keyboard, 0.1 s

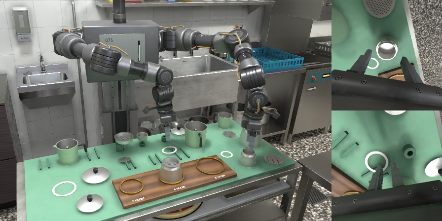R 27 657 1158, 13 99 -5, -5 5 100, 19. L 362 621 1054, 0 100 0, -19 0 -98, 69. Base. Camera 727, 1 41 91, 100 -3 0

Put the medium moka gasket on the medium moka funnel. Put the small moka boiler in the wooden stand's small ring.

R> d1 f9 k1 L> f7
